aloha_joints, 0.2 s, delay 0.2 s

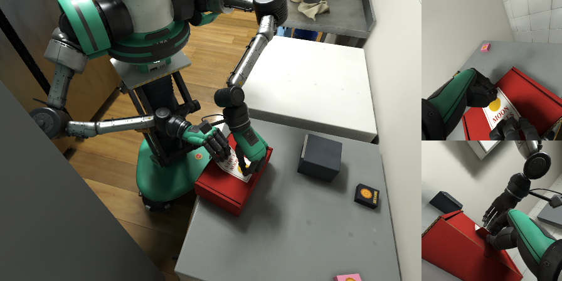R joints 45 47 -72 120 -37 -42 84, 520 -18 98, 72 28 -64, 54 35 77, 0, tips 15 41 124, 20 53 125, 4 52 125, -12 49 121, -28 50 109. L joints 108 16 -113 85 63 -62 92, 599 -7 102, 4 -8 -100, -99 -17 -2, 0, tips 15 -44 124, 22 -54 126, 4 -50 126, -13 -51 122, -28 -53 110. Torso joints 269. Base. Camera 847 -299 720, -50 35 -79, 57 82 0
[1.878, 0.279, -1.970, 1.475, 1.104, -1.086, 1.601, 0.00, 0.015, -0.044, 0.124, 0.022, -0.054, 0.126, 0.004, -0.050, 0.126, -0.013, -0.051, 0.122, -0.028, -0.053, 0.110, 0.780, 0.822, -1.249, 2.090, -0.646, -0.733, 1.469, 0.00, 0.015, 0.041, 0.124, 0.020, 0.053, 0.125, 0.004, 0.052, 0.125, -0.012, 0.049, 0.121, -0.028, 0.050, 0.109, 0.269, 0.000, 0.000, 0.000]

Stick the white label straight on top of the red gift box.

[1.850, 0.252, -1.973, 1.426, 1.101, -1.074, 1.587, 0.00, 0.015, -0.046, 0.123, 0.021, -0.051, 0.125, 0.004, -0.049, 0.125, -0.013, -0.051, 0.122, -0.028, -0.053, 0.110, 0.779, 0.822, -1.249, 2.089, -0.646, -0.732, 1.470, 0.00, 0.015, 0.047, 0.121, 0.020, 0.047, 0.122, 0.004, 0.047, 0.123, -0.012, 0.048, 0.121, -0.028, 0.050, 0.109, 0.269, 0.000, 0.000, 0.000]
